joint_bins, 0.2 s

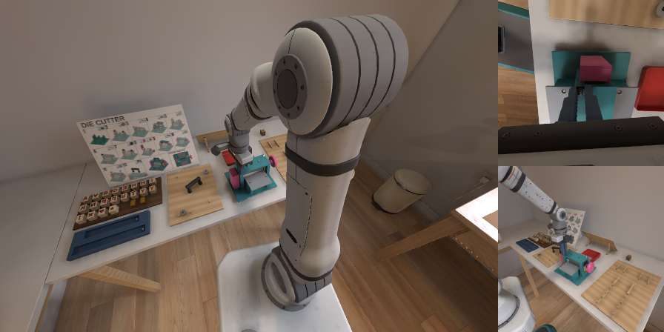R joints -12 9 125 0 46 82, 441 83 130, -1 0 -100, 94 34 -1, 10. Torso joints 428. Base. Camera 1 135 657, 65 -13 -75, -19 -98 0

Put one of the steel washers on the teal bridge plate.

128 128 128 128 127 128 18 128 128 128 128
